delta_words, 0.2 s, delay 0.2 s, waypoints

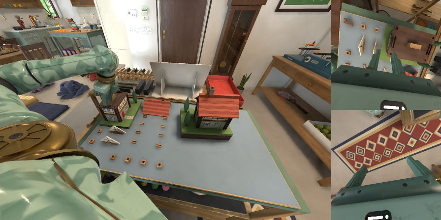R 476 295 -274, 1 100 0, 35 0 94, 110. L -282 328 433, -31 95 7, 16 -2 99, 31. Base. Head 39 42. Camera 538, 0 67 74, 100 0 0

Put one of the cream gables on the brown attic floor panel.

R down 1 tipright 1 L right 10 down 90 near 45 cw 1 tipleft 7 open 3 B500500500 E498500
